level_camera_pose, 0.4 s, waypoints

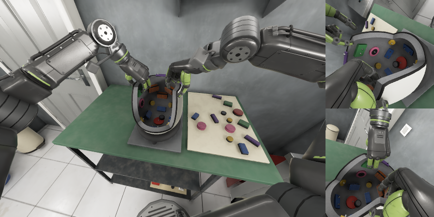R 42 221 341, -17 98 10, -65 -19 73, 24, tips 15 20 124, 15 74 125, 7 43 75, -10 40 66, -21 39 60. L -105 262 416, -12 91 40, -94 -23 24, 26, tips 11 -20 123, 18 -62 125, 2 -61 125, -10 -43 56, -22 -41 51. Base. Camera 510, 0 68 74, 100 0 0
R511555335483598510435481573024t500500500i500500500m500500500r500500500l500500500 L474566354488591540406477524026t500500500i500500500m500500500r500500500l500500500 B500500500

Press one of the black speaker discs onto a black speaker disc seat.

R499570337507598520424492565024l500500499 L475566354489591540406477525012t510443469i501526488m503521488r500501500l501501501 B500500499
